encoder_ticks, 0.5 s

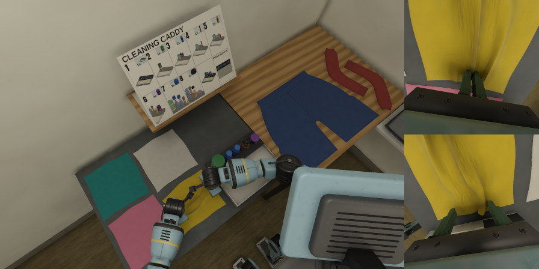R joints 93 -4 -82 60 65 -87 -24, 529 63 38, 1 0 -100, 100 -5 1, 72. L joints 90 42 -83 90 71 -79 -45, 524 246 14, 0 -1 -100, -100 5 0, 6. Torso joints 416. Base. Camera 369 233 1210, 32 -24 -92, -60 -80 0
3103,2002,1119,2735,2786,1062,1777,72,3073,2526,1102,3067,2860,1146,1540,6,416,0,0,2048

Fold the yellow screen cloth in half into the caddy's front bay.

3087,1991,1112,2705,2775,1084,1763,84,3070,2524,1101,3063,2860,1150,1537,7,416,0,0,2048
